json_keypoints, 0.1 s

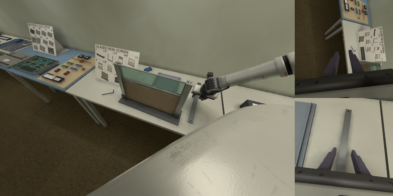R 372 -571 46, 30 -40 -87, -81 -59 0, 53. L 490 283 359, 61 -25 -75, 53 -58 62, 34. Base. Head -28 50. Camera 138 -36 583, 57 -30 -77, -47 -88 0
{"right": {"points": [336.8, -522.3, 150.1, 401.7, -549.0, 46.1, 342.8, -592.0, 46.0]}, "left": {"points": [417.2, 312.6, 449.1, 504.6, 266.8, 375.6, 476.1, 298.5, 342.0]}, "base": [0.0, 0.0, 0.000], "head": [-0.488, 0.873]}

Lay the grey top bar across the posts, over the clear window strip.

{"right": {"points": [337.6, -522.5, 149.9, 402.7, -549.0, 46.1, 344.0, -592.2, 45.9]}, "left": {"points": [417.3, 312.8, 448.9, 504.7, 267.0, 375.4, 476.1, 298.7, 341.8]}, "base": [0.1, -0.1, 0.000]}
